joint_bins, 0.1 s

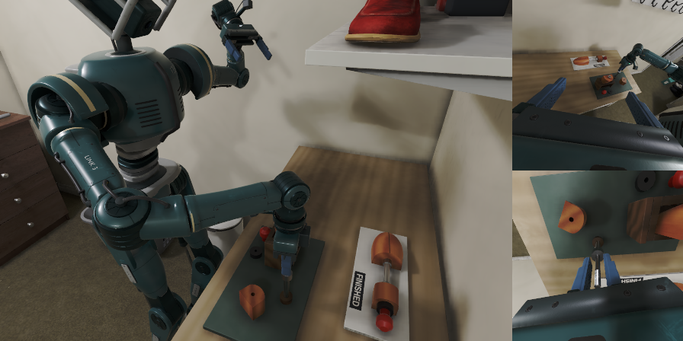R joints 69 25 -77 75 -109 89 -144, 539 -137 137, 0 0 -100, -20 98 0, 22. L joints 2 71 73 144 -61 96 32, 257 285 509, 72 -41 -56, -44 -89 10, 110. Torso joints 481. Base. Camera 698 -606 686, -38 77 -51, 90 43 -3

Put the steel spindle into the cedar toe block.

128 129 128 129 128 127 128 1 128 128 128 128 128 128 128 255 128 128 128 128
